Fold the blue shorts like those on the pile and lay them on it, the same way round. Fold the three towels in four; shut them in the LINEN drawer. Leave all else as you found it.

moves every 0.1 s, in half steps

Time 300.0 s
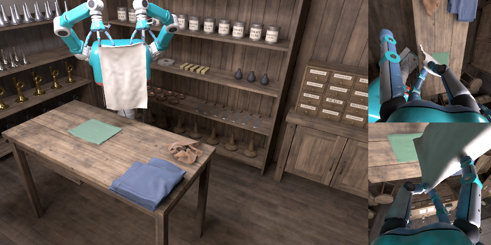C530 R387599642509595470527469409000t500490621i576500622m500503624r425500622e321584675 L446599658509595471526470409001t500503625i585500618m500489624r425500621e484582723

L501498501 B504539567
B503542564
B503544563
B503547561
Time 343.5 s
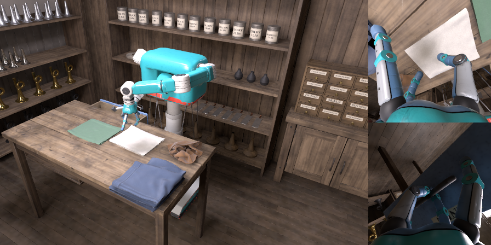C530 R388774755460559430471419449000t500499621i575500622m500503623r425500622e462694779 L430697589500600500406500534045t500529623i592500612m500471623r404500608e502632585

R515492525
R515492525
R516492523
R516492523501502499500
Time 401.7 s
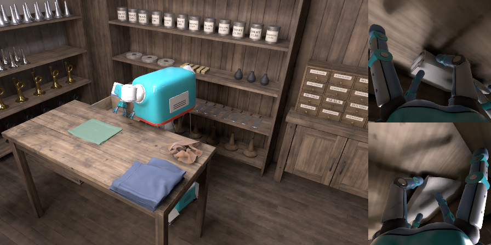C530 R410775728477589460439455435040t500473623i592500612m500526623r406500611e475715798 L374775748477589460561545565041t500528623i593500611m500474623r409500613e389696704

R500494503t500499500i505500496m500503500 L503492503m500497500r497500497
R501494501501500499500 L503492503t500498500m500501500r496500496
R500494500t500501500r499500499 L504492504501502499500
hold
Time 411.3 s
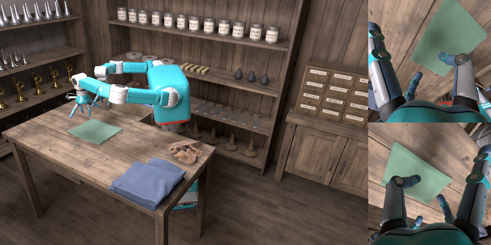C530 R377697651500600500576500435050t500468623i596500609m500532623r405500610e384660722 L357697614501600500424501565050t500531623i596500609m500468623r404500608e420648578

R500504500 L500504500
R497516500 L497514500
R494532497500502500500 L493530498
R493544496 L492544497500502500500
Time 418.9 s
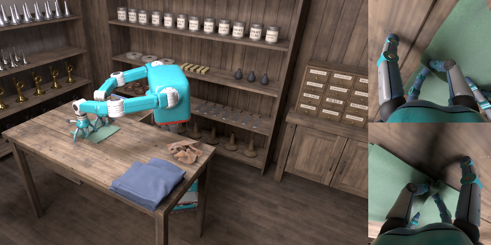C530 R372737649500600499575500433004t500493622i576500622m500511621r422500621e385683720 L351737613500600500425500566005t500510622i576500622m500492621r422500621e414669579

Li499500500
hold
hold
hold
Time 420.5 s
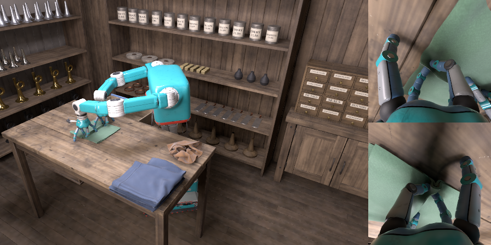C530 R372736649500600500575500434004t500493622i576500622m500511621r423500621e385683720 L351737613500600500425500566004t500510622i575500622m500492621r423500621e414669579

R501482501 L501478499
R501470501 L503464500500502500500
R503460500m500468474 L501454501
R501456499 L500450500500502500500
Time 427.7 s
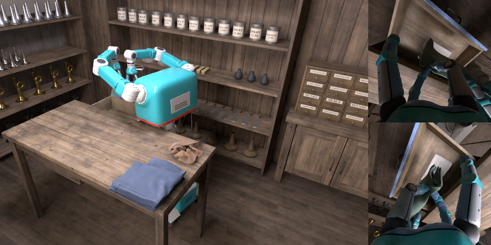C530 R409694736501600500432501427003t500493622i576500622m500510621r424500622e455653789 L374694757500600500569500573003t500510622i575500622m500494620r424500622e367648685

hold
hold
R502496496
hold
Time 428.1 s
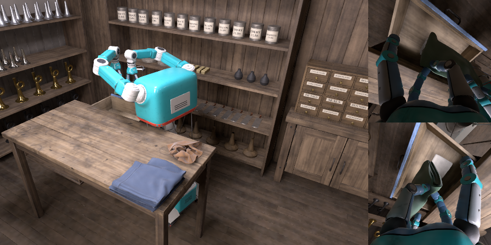C530 R409694736501600500431501428003t500493622i576500622m500510621r424500622e456653789 L374694757500600500569500572003t500510622i575500622m500494620r424500622e367648685

L500498500500500500500
hold
B500500500
hold
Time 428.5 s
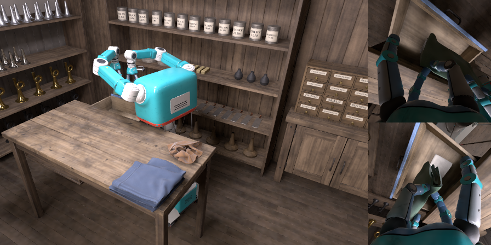C530 R410694737501600501430501429003t500493622i576500622m500510621r424500622e457653789 L375695758501600500570500571003t500510622i575500622m500494620r424500622e367648685

hold
R497498494500498500500 L492496494
hold
L503494494500500500500
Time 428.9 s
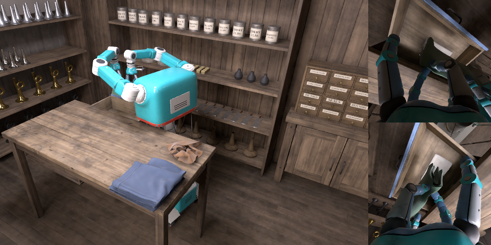C530 R408694735501600501432501427003t500493622i576500622m500510621r424500622e456653788 L373694756500600500569500572003t500510622i575500622m500494620r424500622e366648684

R507496502 L508494500
R503498503500502500500 L504498504
L501500504500502500500
hold
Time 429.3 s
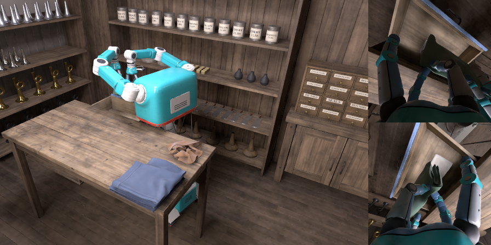C530 R408694736501600500431501427003t500493622i576500622m500510621r424500622e456653789 L373694757500600499569500572003t500510622i575500622m500494620r424500622e367648685

hold
hold
hold
L503496500
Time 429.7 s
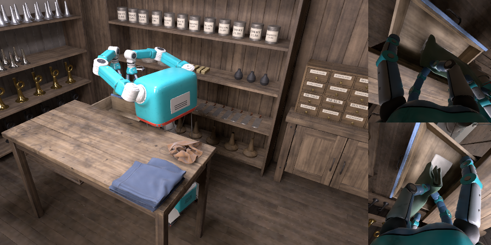C530 R408694736501600500431501427003t500493622i576500622m500510621r424500622e456653789 L373694757500600499569500572003t500510622i575500622m500494620r424500622e367648685

R503496500
hold
hold
hold
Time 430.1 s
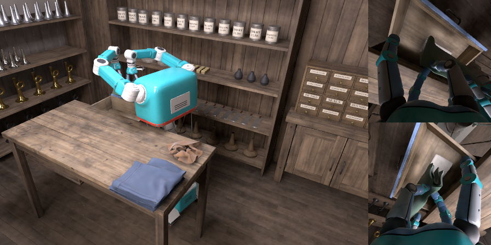C530 R409694736501600500431501427003t500493622i576500622m500510621r424500622e456653789 L374694757500600499569500572003t500510622i575500622m500494620r424500622e367648685

hold
hold
hold
hold
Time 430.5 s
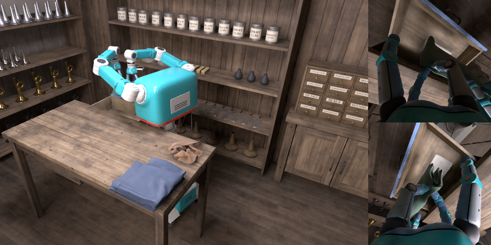C530 R409694736501600500431501427003t500493622i576500622m500510621r424500622e456653789 L374694757500600499569500572003t500510622i575500622m500494620r424500622e367648685

hold
hold
hold
hold
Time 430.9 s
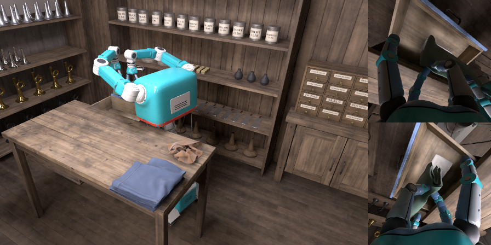C530 R409694736501600500431501427003t500493622i576500622m500510621r424500622e456653789 L374694757500600499569500572003t500510622i575500622m500494620r424500622e367648685

hold
hold
hold
hold
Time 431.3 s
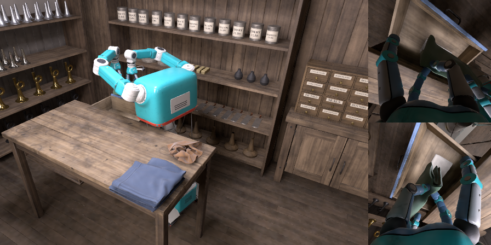C530 R409694736501600500431501427003t500493622i576500622m500510621r424500622e456653789 L374694757500600499569500572003t500510622i575500622m500494620r424500622e367648685

hold
hold
hold
hold
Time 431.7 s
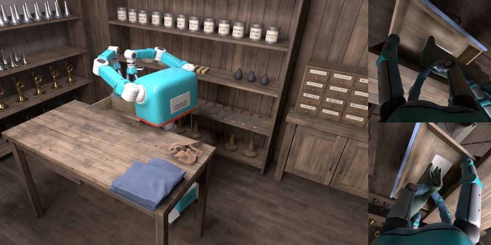C530 R409694736501600500431501427003t500493622i576500622m500510621r424500622e456653789 L374694757500600499569500572003t500510622i575500622m500494620r424500622e367648685

hold
hold
hold
hold
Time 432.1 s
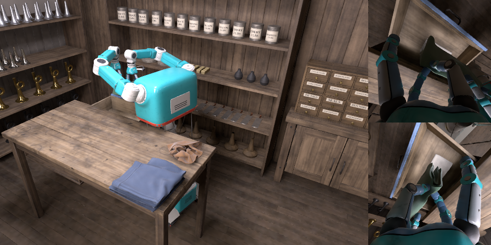C530 R409694736501600500431501427003t500493622i576500622m500510621r424500622e456653789 L374694757500600499569500572003t500510622i575500622m500494620r424500622e367648686

hold
hold
hold
hold
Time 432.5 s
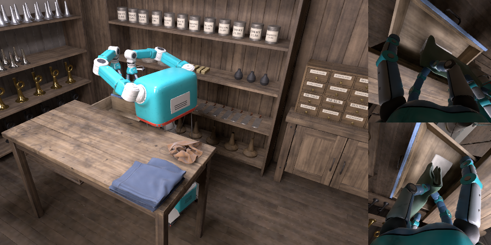C530 R409694736501600500431501427003t500493622i576500622m500510621r424500622e456653789 L374694757500600499569500572003t500510622i575500622m500494620r424500622e367648686

hold
hold
hold
hold
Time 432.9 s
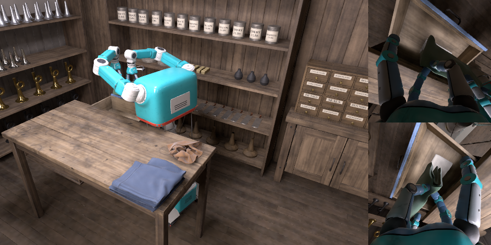C530 R409694736501600500431501427003t500493622i576500622m500510621r424500622e456653789 L374694757500600499569500572003t500510622i575500622m500494620r424500622e367648686

hold
hold
hold
hold
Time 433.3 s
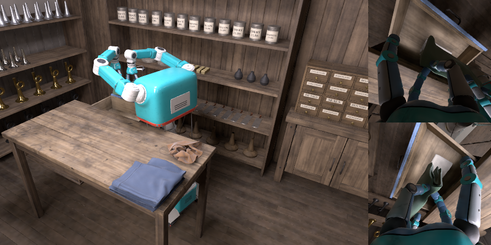C530 R409694736501600500431501427003t500493622i576500622m500510621r424500622e456653789 L374694757500600499569500572003t500510622i575500622m500494620r424500622e367648686

hold
hold
hold
hold
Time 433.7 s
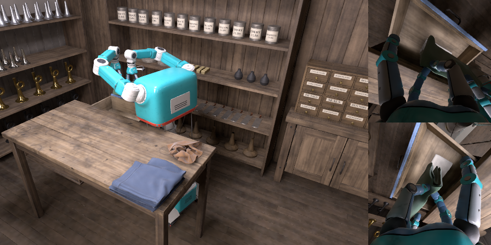C530 R409694736501600500431501427003t500493622i576500622m500510621r424500622e456653789 L374694757500600499569500572003t500510622i575500622m500494620r424500622e367648686

R503504494499500501500 L503504494499500501500
R504512493496500504500 L506512492496500504500
R507520490491500505500 L506520489493498504500
R510528488490500507500 L509528486489498505500
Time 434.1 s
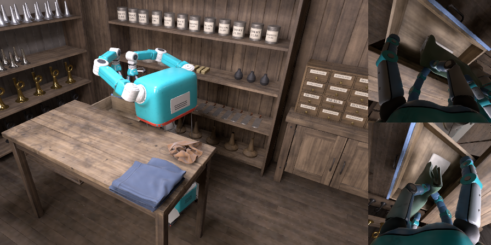C530 R410698735498600496432496427003t500493622i576500622m500510621r424500622e457656791 L375698756498600496568505573003t500510622i575500622m500494621r424500622e367649686

R512536486486498508500 L510534482486498508500
R512540483484498509500 L510538482486498511500
R509542483484498509500 L508540482486498511500
R505544482484498509500t500522483 L505542482484498509500
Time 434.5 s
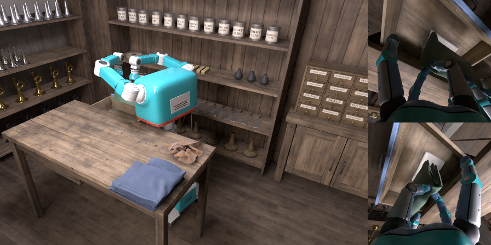C530 R411707731491598485434483427003t500494621i576500622m500511621r424500622e459664796 L376707752491598485566518573003t500510622i575500622m500493621r424500622e368652688

R501544480483500511500 L499544482484498509500
R498544483483500511500 L496544481483500511500t500478484
R495542483483500511500 L494542481481500509500
R492542483483500511500 L495540483481500509500
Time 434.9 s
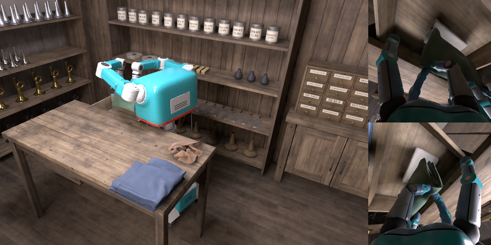C530 R410717727484595472436469430003t500494621i576500622m500511622r424500622e462675799 L375717748484595472564532570003t500509622i575500622m500493621r424500622e369656691

R492542483483500511500 L492542483483500511500
R494542481483500511500 L491542481483500511500
R491540478483500511500 L491540478483500511500m500530474
R488538476483500511500 L489538477483500511500
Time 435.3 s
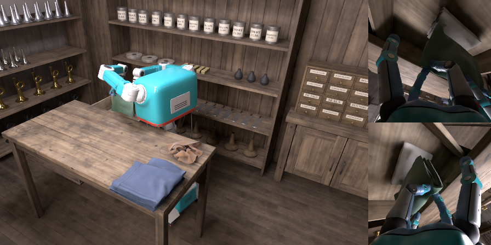C530 R407726723477589460439455435003t500494621i576500622m500511622r424500622e465686800 L372726743477589460561545565003t500509621i575500622m500493621r424500622e372662695

R487536474483500511500 L487534474484500509500
R485534470484500509500m500467473 L485532470484500509500
R484532468484500509500 L484532468484500509500e505510506
R484530468484500509500 L484532468484502509500e508504506
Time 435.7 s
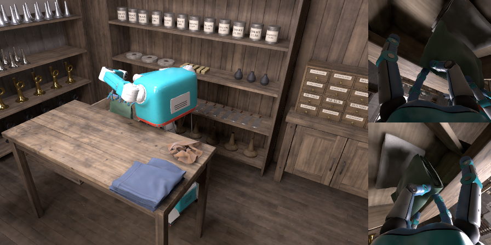C530 R403734717471581450442443441003t500495621i576500622m500511622r424500622e467696798 L368734737471581449557557559003t500509621i575500622m500492622r424500622e373666696

R484528466484500509500 L483526467486502508500e501508501
R481526465487500509500 L483524464486500508500m500531473
R480522461488500508500 L480522461487500507500
R480516461488500508500 L481518463487500507500e495504494
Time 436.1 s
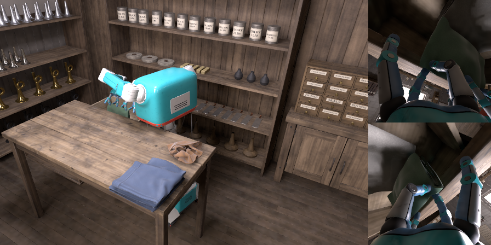C530 R399740709466574442446434448003t500495621i576500622m500512623r424500622e467705793 L364740729467574442554566552003t500509621i575500622m500492622r424500622e372668696

R483510464490500507500 L483510464490500507500e499490499
R484504468493500504500 L484502468493500504500
R487500474494500503500 L487498474496500504500
R491500481 L491500481497500503500
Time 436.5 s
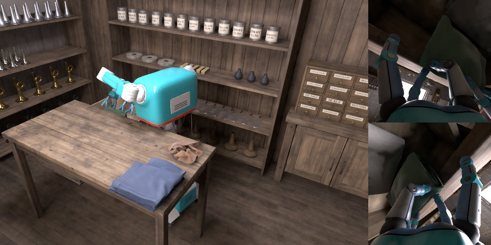C530 R395741702465570438448430451003t500495620i576500622m500512623r424500622e464709789 L360741723464570438552570549003t500509621i575500622m500492622r424500622e371666694

R497498491499502501500 L496498490
R500496497
hold
hold
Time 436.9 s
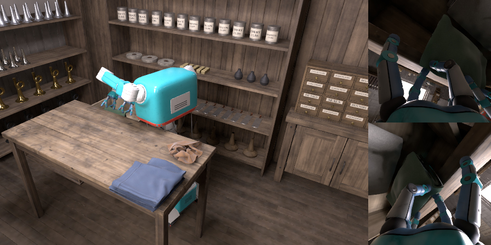C530 R395741702464570438448430452003t500495620i576500622m500512623r424500622e464709788 L360741722464570438552570549003t500509621i575500622m500492622r424500622e370666693

hold
hold
hold
hold
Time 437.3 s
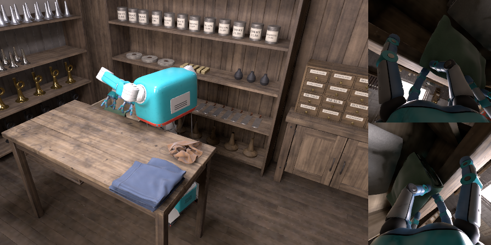C530 R395741702464570438448430452003t500495620i576500622m500512623r424500622e464709788 L360741722464570438552570549003t500509621i575500622m500492622r424500622e370666693

hold
hold
hold
hold
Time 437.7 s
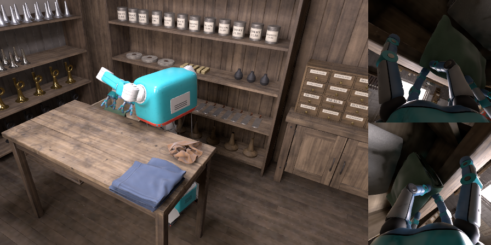C530 R395741702464570438448430452003t500495620i576500622m500512623r424500622e464709788 L360741722464570438552570549003t500509621i575500622m500492622r424500622e370666693

hold
hold
hold
hold
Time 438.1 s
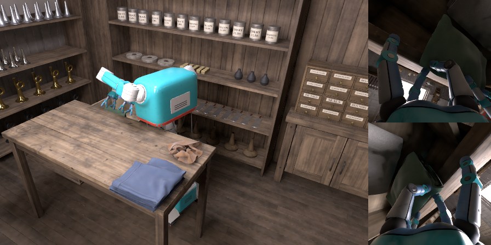C530 R395741702464570438448430452003t500495620i576500622m500512623r424500622e464709788 L360741722464570438552570549003t500509621i575500622m500492622r424500622e370666693

hold
R501498499
L501498499
R501502499 L501502499
R501504499500498500500 L501506499
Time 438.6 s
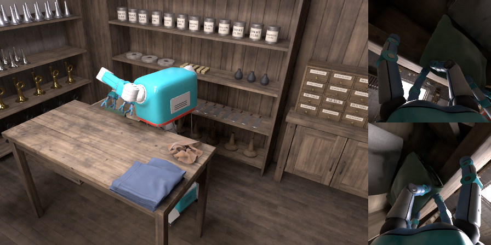C530 R395742702464570438448430452003t500495620i576500622m500512623r424500622e464710788 L360742722464570438552570549003t500509621i575500622m500492622r424500622e370667693

R504510499 L501510499
R506516497 L504514499
R507520499 L506518500
R508520503501498499500 L507520504501498499500
